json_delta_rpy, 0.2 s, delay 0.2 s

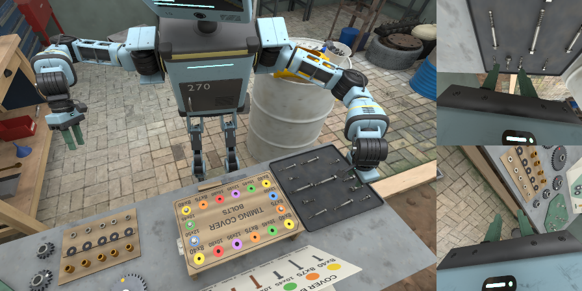R 344 -498 267, 43 0 -90, 89 -16 42, 33. L 512 501 127, -7 27 -96, -100 -6 6, 40. Base. Camera 886 -35 838, -64 5 -77, 10 99 -2

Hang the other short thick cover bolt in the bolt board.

{"left": {"position": {"x": -1.9, "y": 7.1, "z": -21.9}, "rotation": {"roll": 5.8, "pitch": -0.5, "yaw": 1.5}}}
